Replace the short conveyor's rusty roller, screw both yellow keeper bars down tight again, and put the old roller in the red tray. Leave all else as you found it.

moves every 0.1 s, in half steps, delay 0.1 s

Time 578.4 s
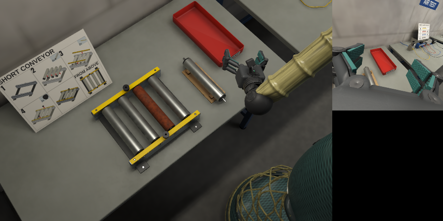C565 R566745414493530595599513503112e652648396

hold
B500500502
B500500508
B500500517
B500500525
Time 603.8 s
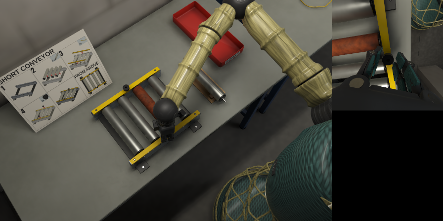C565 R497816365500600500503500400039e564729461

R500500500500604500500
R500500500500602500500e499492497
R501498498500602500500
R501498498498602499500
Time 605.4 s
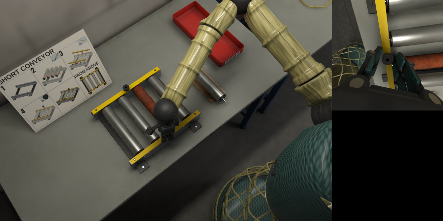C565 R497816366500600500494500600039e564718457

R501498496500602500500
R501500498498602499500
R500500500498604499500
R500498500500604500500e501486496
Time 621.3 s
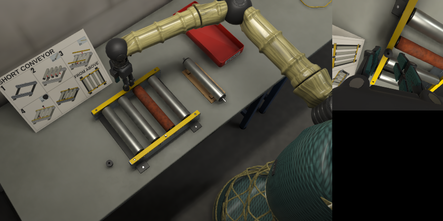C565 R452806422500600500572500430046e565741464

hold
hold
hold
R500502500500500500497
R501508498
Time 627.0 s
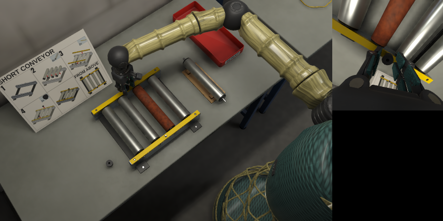C565 R452817421500600500427500431039e564750464

R500498500500604500500
R501498498500602500500e502502501
R499498497500602500500
R498500499500602500500
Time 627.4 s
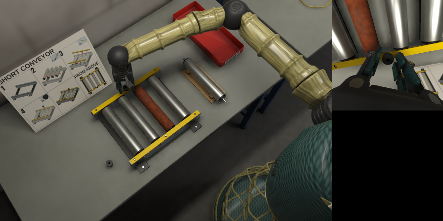C565 R452817421500600500400500502039e564749464

R500500500500604500500
R501498498500602500500e502504501
R501498498500602500500
R498500499497604501500
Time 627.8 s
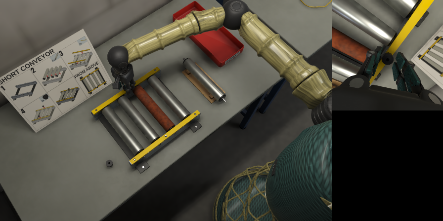C565 R452817421500600501430500571039e564749464

R498500499497604501500
R500498500500602500500
R501498498501602498500e497498498
R501500498500602500500
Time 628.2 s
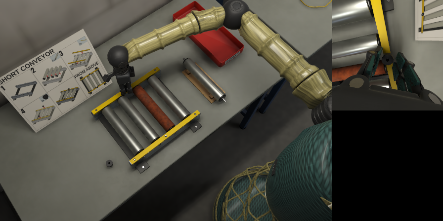C565 R452817421500600500501500600039e564748464

R500502500500602500500
R500498500498604499500e498496499
R499498497498602499500
R501500498500602500500e502500501
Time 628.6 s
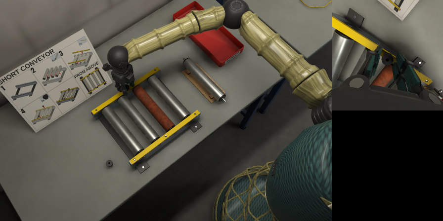C565 R452817421500600500571500570039e564747464

R500500500500602500500
R500500500500602500500
R498498499500604500500e498500499
R499498497498604499500
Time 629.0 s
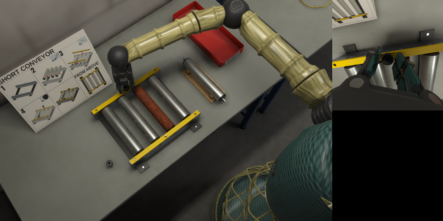C565 R452817422500600500600500501039e564747464

R501500498498564499461
R500498500500482500500
R500498500502420501500
R498498499502398501500
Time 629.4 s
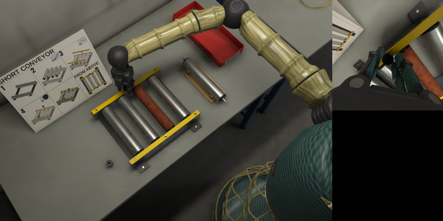C565 R452817421500600500598500482027e564746464

R498498499502396501500e502508501
R498498499502398501500
R500498500501398503500
R500498500501398503500
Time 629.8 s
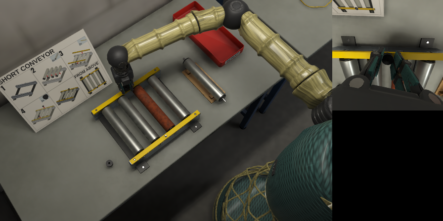C565 R452817421501600500583499556027e564747464

R498498499501396503500
R498498499501398503500e503506502
R498498499501396503500
R498498499502398501500
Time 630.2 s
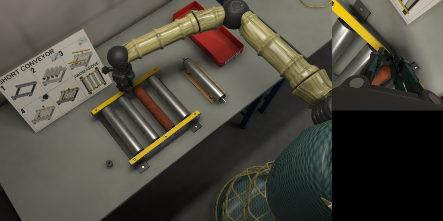C565 R452817421500600500520500598027e564748464

R498498499502398501500e503508502
R498498499501398503500
R498498499501398503500
R498498499502398501500
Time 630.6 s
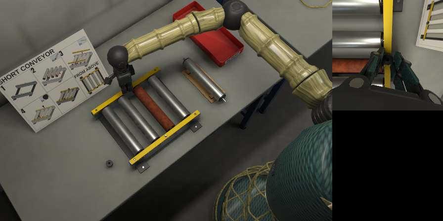C565 R452817421500600500446500584027e564749464

R498498499502398501500
R498498499502396501500e502508501
R498498499501398503500
R498498499501398503500
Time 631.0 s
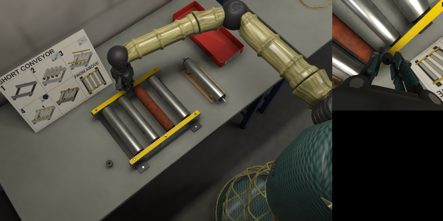C565 R452817421501600500402501522027e564750464

R498498499501398503500
R498498499501398503500
R498498499501398503500e503504502
R498498499501398503500
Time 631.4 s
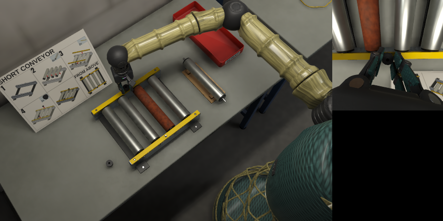C565 R452817421501600500415501447027e564750464

R500498500501398503500
R500498500501398503500
R500498500501398503500e505504503
R498498499499402502500
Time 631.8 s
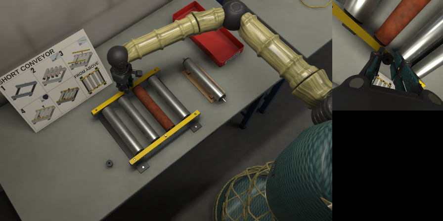C565 R452817421501600500476500403027e564750464

R498498499499434502500
R498498499499474502500
R500498500500494500500
hold
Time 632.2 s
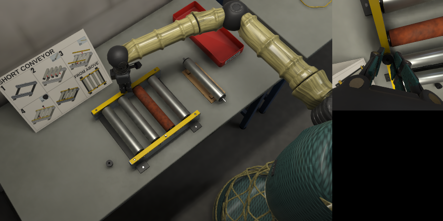C565 R452817421500600500516500401027e564750464

R500498500500504500512
R500498500500536500500
R500498500500576500500
R499500497500598500500
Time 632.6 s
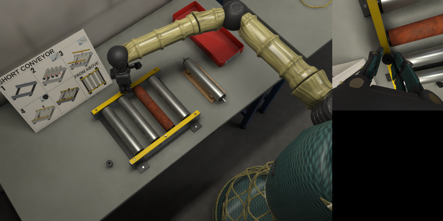C565 R452817422500600500497500400039e564749464

R499500497500602500500e500504500
R499500497500602500500
R501500498498604499500
R500498500500604500500
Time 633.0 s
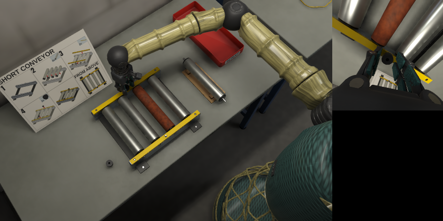C565 R452817421500600500428501430039e564749464

R500498500500602500500
R501500498500600500500e502502501
R501500498500602500500
R500500500498602499500
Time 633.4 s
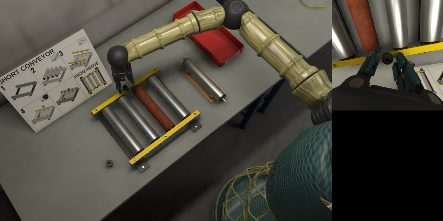C565 R452817421500600501400500501039e564748464

R498500499497602501500
R501500498500604500500e502500501
R501498498500604500500
R500498500500604500500
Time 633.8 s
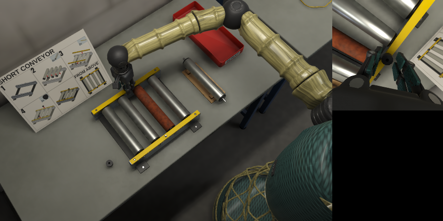C565 R452817421500600500430500571039e564747464

R500498500500602500500
R499498497500602500500e498500499
R501500498498602499500
R500500500498602499500
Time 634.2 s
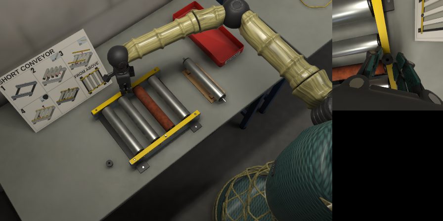C565 R452817421500600500499500600039e564747464

R500498500500604500500
R499500497500604500500
R499500497500602500500e500502500
R500498500500600500500
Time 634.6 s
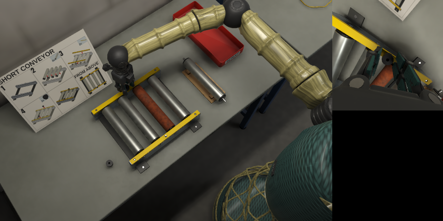C565 R452817421500600500570500571039e564745463

R502500501498602499500
R500498500498602499500
R499500497500604500500
R499498497500602500500e498496499
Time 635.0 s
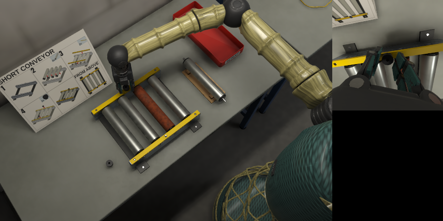C565 R452817422500600500600500502039e564743463

R501498498500576500461
R502500501500500500500
R500498500500430500500
R498498499500400500500
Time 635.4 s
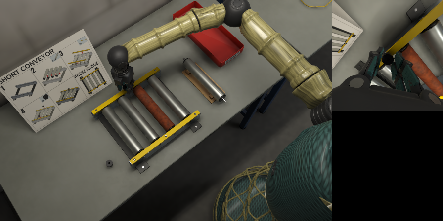C565 R452817421500600500597500475025e564743463

R498498499502396501500e502508501
R498498499502396501500
R498498499502396501500
R498498499502398501500e503508502
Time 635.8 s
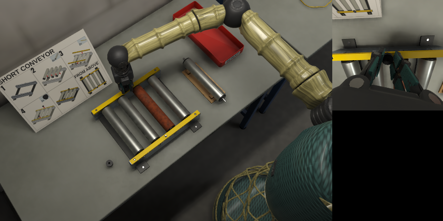C565 R452817421500600500586500551025e564745463

R498498499502396501500
R498498499500398500500
R498498499502398501500
R498498499501398503500
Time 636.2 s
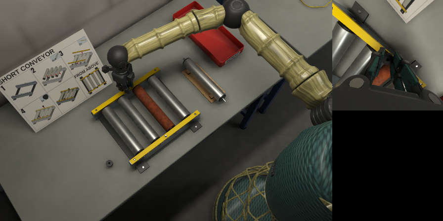C565 R452817421501600500526500597025e564746463

R498498499499396502500e499512502
R498498499502396501500
R498498499501398503500
R498498499501398503500
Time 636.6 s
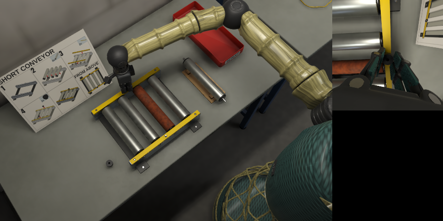C565 R452817421501600500450500587025e564747464

R498498499502396501500
R498498499502398501500e502508501
R498498499501398503500
R498498499501398503500
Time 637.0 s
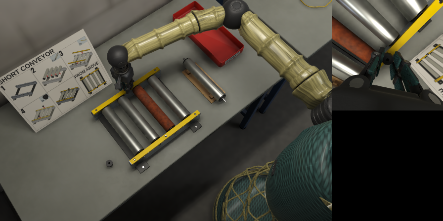C565 R452817421501600500404501527025e564748464

R498498499501398503500
R498498499501396503500
R498498499501398503500e503506502
R498498499501398503500
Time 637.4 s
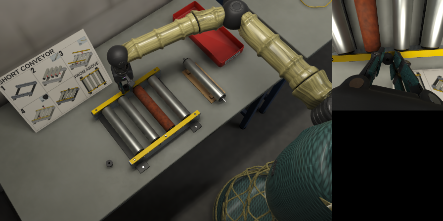C565 R452816421501600500413501451025e564748464

R498498499501396503500
R498498499501396503500
R500498500501398503500e501508503
R500498500501398503500
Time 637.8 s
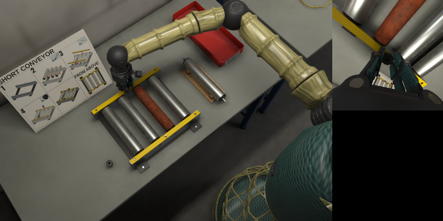C565 R452816421501600500472501404025e564749464

R500498500499424502500
R498498499499464502500
hold
hold
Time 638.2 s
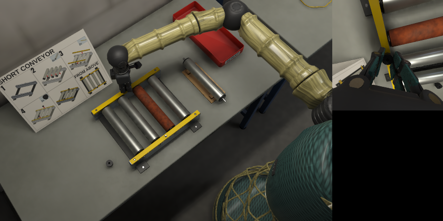C565 R452816421500600500516500401025e564749464

R500500500500500500500
hold
hold
hold
R500500500500500500500
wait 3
R500500500500538500514
R500498500500574500500
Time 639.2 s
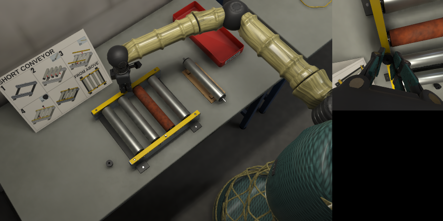C565 R452816421500600500505500400027e564749464

R498498499500586500500
R499498497500594500500e500504500
R499498497500600500500
R501500498500602500500
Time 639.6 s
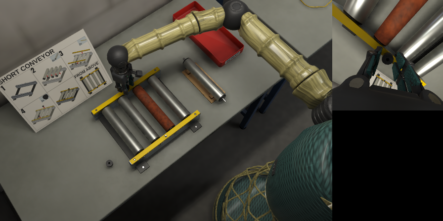C565 R452816421500600500439501420039e564749464

R500500500500602500500
R500498500497602501500
R499498497497602501500e502498501
R501500498500604500500
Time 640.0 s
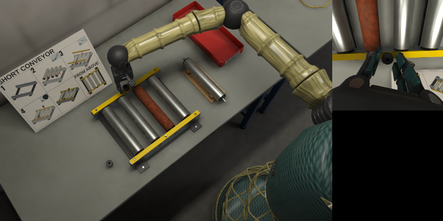C565 R452816421500600500401500486039e564748464

R501500498501604498500e498502499
R500498500498602499500
R500500500498602499500
R500500500500602500500
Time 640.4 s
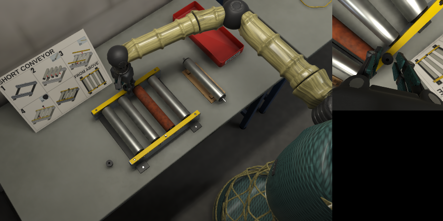C565 R452816422500600500420500560039e564747464

R499500497500602500500e500500500
R499498497500604500500
R500498500500604500500
R501498498500602500500
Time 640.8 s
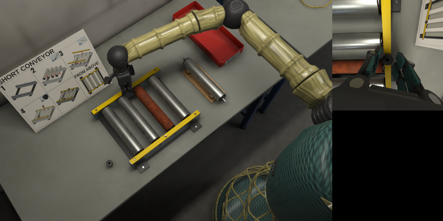C565 R452816421500600500485500599039e564746464

R501500498500602500500e502502501
R500500500500602500500
R500500500498602499500
R498498499498604499500
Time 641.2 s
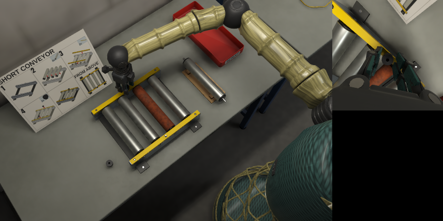C565 R452816421500600500558500581039e564746464

R501498498500602500500
R501498498500602500500e502498501
R501498498500604500500
R500500500500602500500
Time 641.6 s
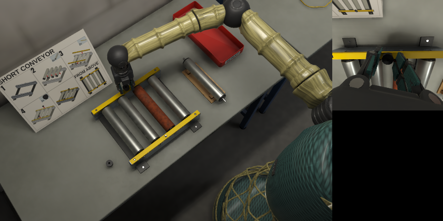C565 R452816421500600500599500517039e564744464

R498500499500602500500e498500499
R501500498498592499461
R501500498500526500500
R500498500500446500500
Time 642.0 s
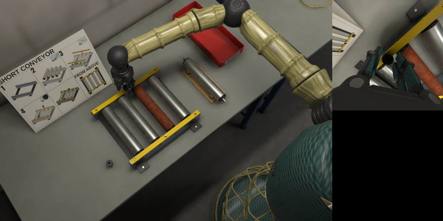C565 R452816421500600500593500464026e564744463

R498500499500404500500
R498500499502396501500
R498500499502398501500e502506501
R500500500500396500500
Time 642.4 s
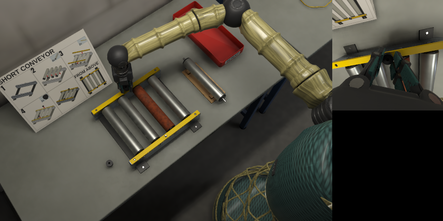C565 R452816421500600500593500536025e564745463

R500500500500396500500
R498500499502396501500e502506501
R498500499501398503500
R498500499501398503500
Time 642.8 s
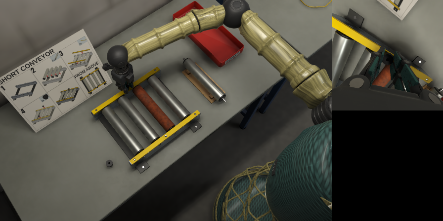C565 R452816421500600500541500591025e564746464

R498500499502398501500e502506501
R498500499500396500500
R498500499500396500500
R498500499502396501500
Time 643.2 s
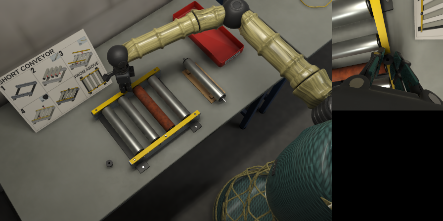C565 R452816421501600500465500594025e564746464

R498500499501396503500e503506502
R500500500501398503500
R500500500502398501500
R498500499502398501500e502504501
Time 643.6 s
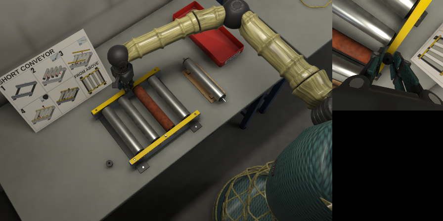C565 R452816421500600500409500542025e564747464

R498500499502398501500
R498500499502398501500
R498500499501396503500e503506502
R498500499501396503500
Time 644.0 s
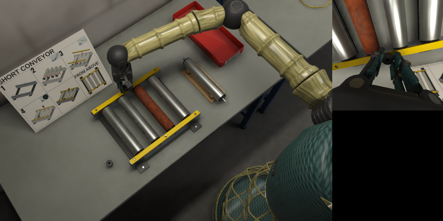C565 R452816421501600500406501466025e564748464

R500500500501398503500
R500500500501398503500e502506504
R498500499501398503500
R498500499501396503500
